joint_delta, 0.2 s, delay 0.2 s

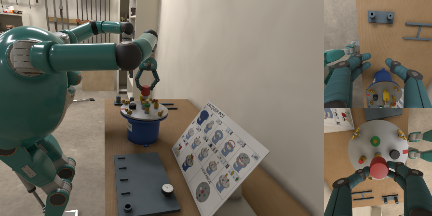R joints 107 46 -65 92 -84 99 76, 498 -64 277, 0 0 -100, -99 10 0, 34, tips 0 -25 145, 12 26 146, -12 26 146. L joints 111 86 -75 115 -72 92 54, 435 272 301, 1 0 -100, 100 0 1, 33, tips 0 26 146, 12 -24 147, -12 -25 147. Torso joints 436. Base. Camera 296 -1024 561, 27 89 -37, 96 -26 9

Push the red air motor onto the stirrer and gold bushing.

R489502494506493494499485t500535483i500470488m500471488 L500500500500500500501499t500500500i500500500m500500500 B500500500
